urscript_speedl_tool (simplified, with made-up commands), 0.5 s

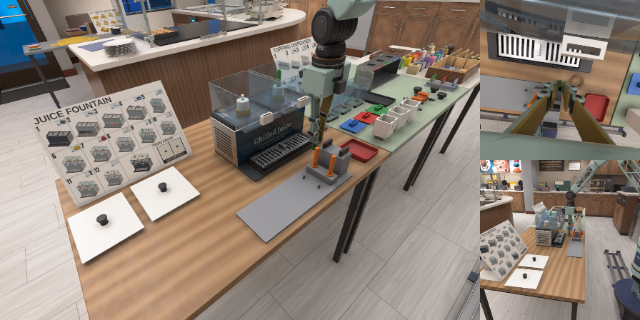R 237 458 714, 0 100 0, 78 0 62, 16. Base. Camera 558, -4 61 79, 100 6 0

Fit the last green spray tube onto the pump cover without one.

speedl(in_tool([0.013, -0.010, -0.200, 0.00, 0.00, 0.00]), a=5)
rq_move(244)
set_base([0.000, 0.000, 0.000])
